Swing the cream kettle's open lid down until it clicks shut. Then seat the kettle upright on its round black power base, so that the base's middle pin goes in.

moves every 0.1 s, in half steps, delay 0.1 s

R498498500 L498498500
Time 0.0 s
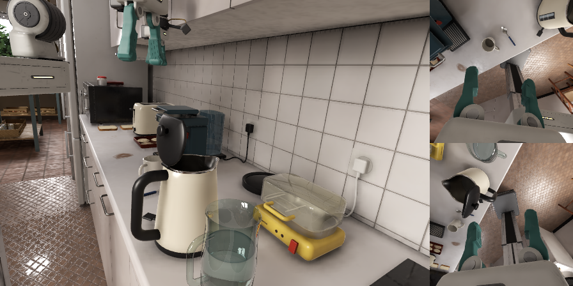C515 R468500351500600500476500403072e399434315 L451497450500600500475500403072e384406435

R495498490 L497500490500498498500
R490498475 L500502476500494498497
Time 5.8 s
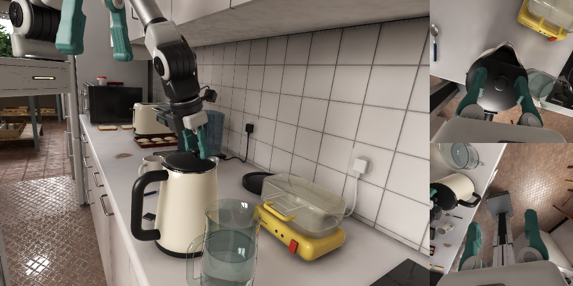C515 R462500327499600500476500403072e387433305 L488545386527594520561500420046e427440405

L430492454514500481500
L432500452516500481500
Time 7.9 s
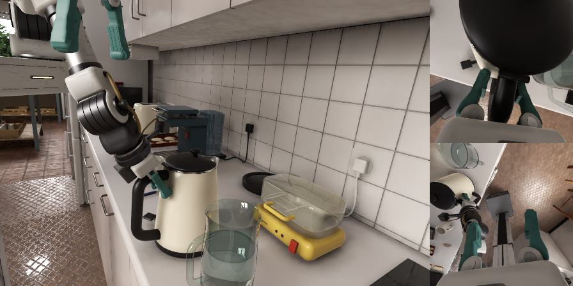C515 R461500327500600500476500403072e387433305 L472564374544584533560500420029e412455379

hold
hold
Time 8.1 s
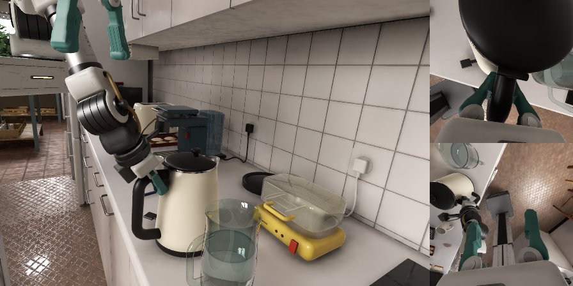C515 R461500327500600500476500403072e387433305 L472564374544584533560500420006e411455379

L498492504e508498505
L498480504502498498500
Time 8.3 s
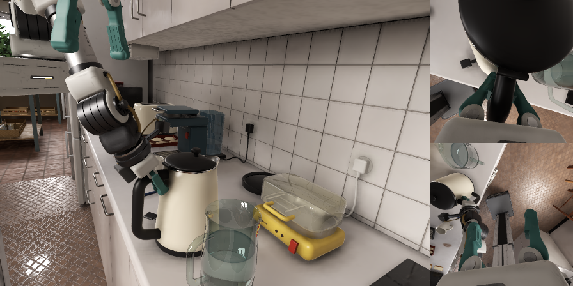C515 R461500327500600500476500403072e387433305 L472564374544584533560500420005e412455379

L500464502
L500446500
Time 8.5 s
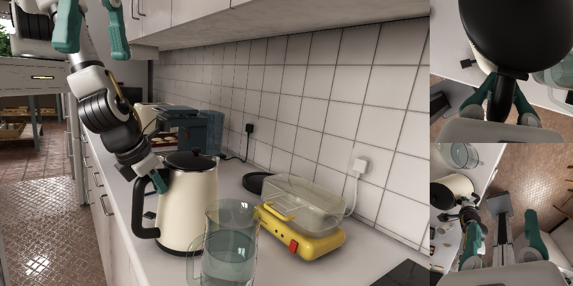C515 R462500327500600500476500403072e387433305 L472563374542584533560501420005e412454380

L498440500503500492500
L494442501
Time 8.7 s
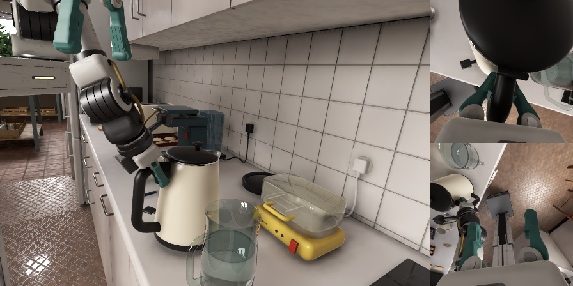C515 R462500327500600500476500403072e387433305 L472558374542585533561500420005e412450382

L496458500
hold
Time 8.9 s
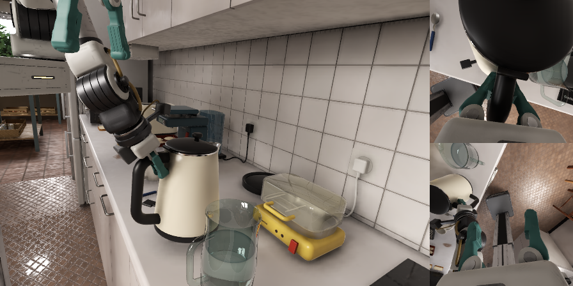C515 R461500327500600500476500403072e387432305 L471553374543584533561500421005e411446382

hold
hold
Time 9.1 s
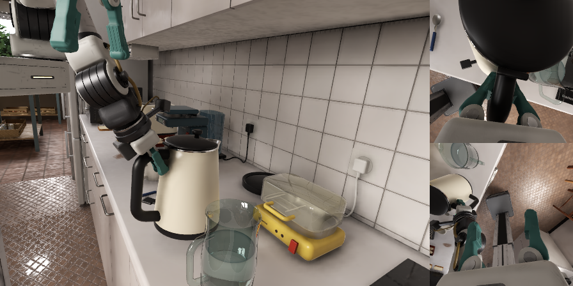C515 R461500327500600500476500403072e387433304 L472552374543584533561500420005e411445383

L496490502505500494500
hold
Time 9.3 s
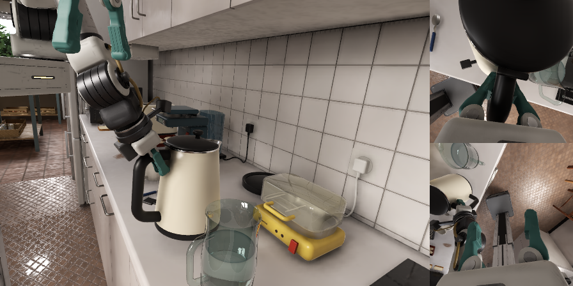C515 R462500327500600500476500403072e387433305 L472553374543584533561500421005e411445383

hold
L501490512504502496500
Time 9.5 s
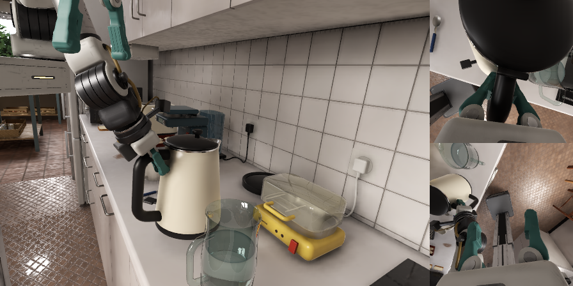C515 R462500327500600500476500403072e387433304 L472552374544583534561500420005e410445382

L508490527503504494500
L516488549505506494500
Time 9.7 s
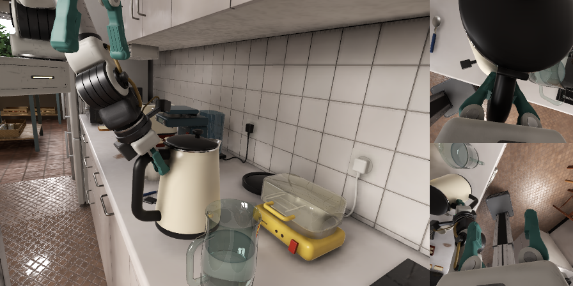C515 R461500327500600500476500403072e387433304 L472552375544584533560500420005e410445383

L520486565506508496500
L527486586506510496500
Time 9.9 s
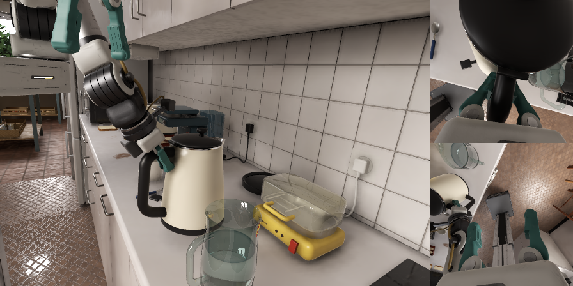C515 R462500327500600500476500403072e387433304 L474552380546583532557500418005e410444383

L532484598506512496500
L535482605506512496500
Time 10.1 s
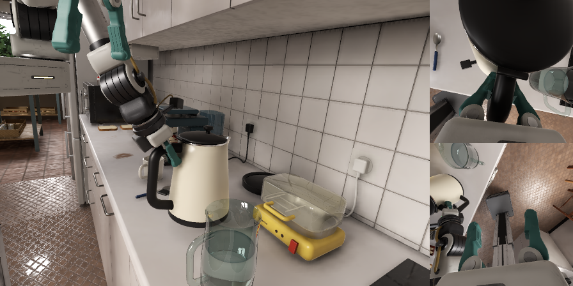C515 R462500327500600500476500403072e387433304 L478552389547583529553499415005e411443385

L537482607506512496500
L541486607506512496500
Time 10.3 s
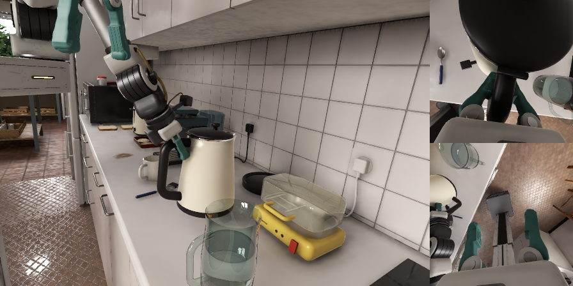C515 R462500327500600500476500403072e387433304 L482551399549583526548499413005e412442386

L545486605508512495500
L551488600508512495500
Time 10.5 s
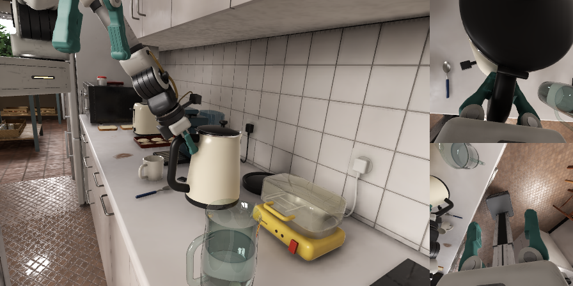C515 R462500327500600500476500403072e387433304 L486551410550584523544499410005e414444386

L558490597506512496500e546544518
L564492593505512494500e555546531
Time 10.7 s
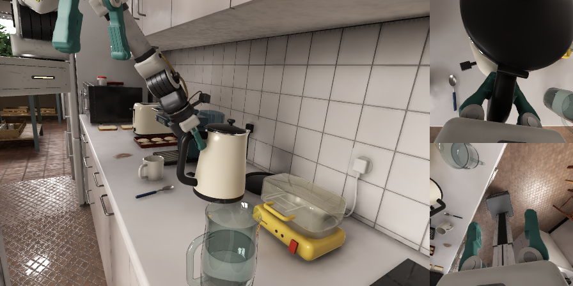C515 R462500327500600500476500403072e387433304 L492551420551584521539500408005e417447387

L570494590505512494500e558550539
L573494584505514494500e556550547
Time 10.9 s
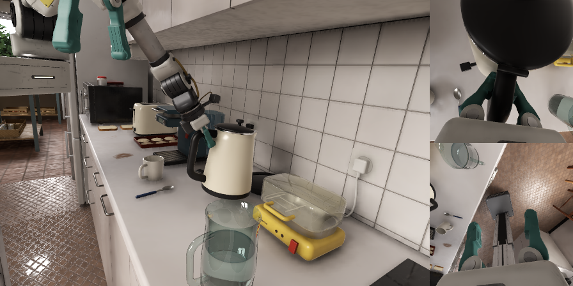C515 R462500327500600500476500403072e387432304 L499552429552583519534500406005e423450391

L577496580503514494500e555550556
L579496576503514494500e554554564
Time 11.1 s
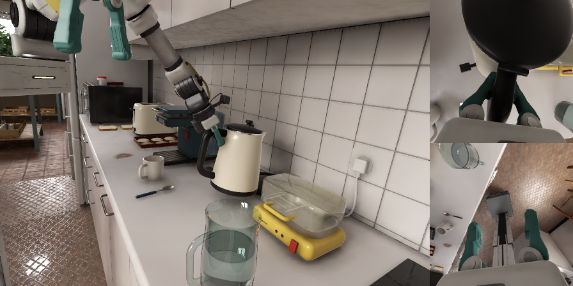C515 R462500327500600500476500403072e387432304 L507553438552584516529501404005e429454397

L581496575503512494500e548552570
L579494574503512494500e540556571
